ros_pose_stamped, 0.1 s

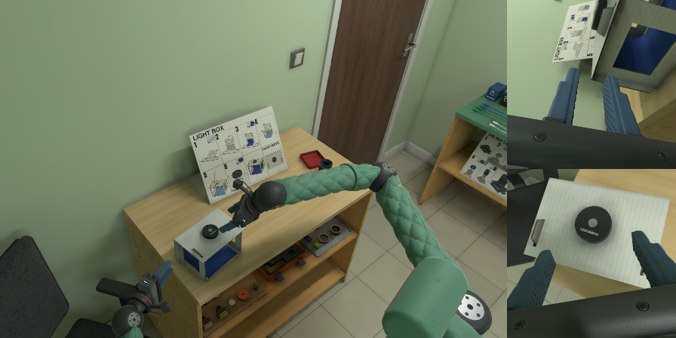R 719 147 228, 50 43 -75, 66 -75 1, 80. L 701 377 147, 53 -85 -1, -2 0 -100, 26. Base. Camera -107 644 1285, 62 -44 -65, -55 -84 5
right_pose: {position: {x: 0.7190, y: 0.1468, z: 0.2276}, orientation: {x: -0.876, y: -0.330, z: -0.331, w: 0.122}}
right_gripper: {position: 0.0801}
left_pose: {position: {x: 0.7007, y: 0.3767, z: 0.1472}, orientation: {x: -0.202, y: 0.682, z: -0.677, w: 0.188}}
left_gripper: {position: 0.0259}
base: {forward: 0.0000, left: 0.0000, turn_left: 0.000}

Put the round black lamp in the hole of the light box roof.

right_pose: {position: {x: 0.7160, y: 0.1431, z: 0.2345}, orientation: {x: -0.876, y: -0.330, z: -0.330, w: 0.122}}
left_pose: {position: {x: 0.7012, y: 0.3767, z: 0.1469}, orientation: {x: -0.202, y: 0.682, z: -0.677, w: 0.187}}
